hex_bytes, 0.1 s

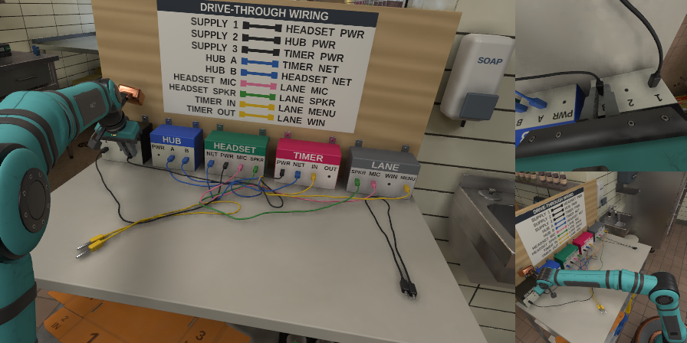R -364 434 929, 8 87 48, -99 0 15, 12. Base. Camera 490, 3 46 89, 100 -6 0

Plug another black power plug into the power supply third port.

7E3800809800800800FFF800800800
